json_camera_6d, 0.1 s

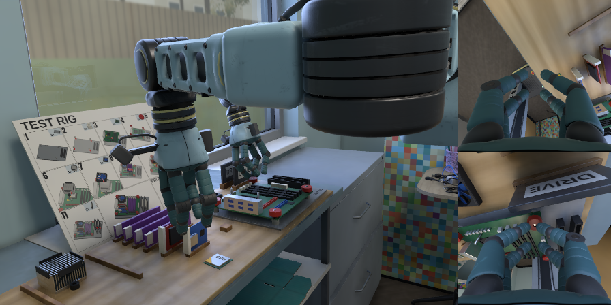R 70 52 1001, 29 96 -5, 73 -18 66, 8, tips 18 -14 131, 19 10 129, -19 13 131, -19 -13 131. L -57 95 545, 12 97 23, -40 -17 90, 18, tips 18 17 131, 19 -17 131, -19 -17 131, -19 17 131. Base. Camera 342, -5 -97 -22
{"right": {"position": [0.070, 0.052, 1.001], "rotation": [-0.619, 0.229, 0.751, 0.731, -0.182, 0.658], "gripper": 0.008, "thumb": [0.018, -0.014, 0.131], "index": [0.019, 0.010, 0.129], "middle": [-0.019, 0.013, 0.131], "ring": [-0.019, -0.013, 0.131]}, "left": {"position": [-0.057, 0.095, 0.545], "rotation": [-0.908, 0.202, -0.367, -0.401, -0.166, 0.901], "gripper": 0.018, "thumb": [0.018, 0.017, 0.131], "index": [0.019, -0.017, 0.131], "middle": [-0.019, -0.017, 0.131], "ring": [-0.019, 0.017, 0.131]}, "base": [0.000, 0.000, 0.000]}

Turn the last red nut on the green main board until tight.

{"right": {"position": [0.064, 0.057, 0.998], "rotation": [-0.061, 0.167, 0.984, 0.995, -0.070, 0.073], "gripper": 0.019, "thumb": [0.018, -0.014, 0.131], "index": [0.019, 0.020, 0.134], "middle": [-0.019, 0.014, 0.132], "ring": [-0.019, -0.014, 0.131]}, "left": {"position": [-0.058, 0.095, 0.545], "rotation": [-0.908, 0.202, -0.367, -0.401, -0.166, 0.901], "gripper": 0.018, "thumb": [0.019, 0.016, 0.131], "index": [0.019, -0.018, 0.132], "middle": [-0.019, -0.017, 0.131], "ring": [-0.019, 0.017, 0.131]}, "base": [0.000, 0.000, 0.000]}
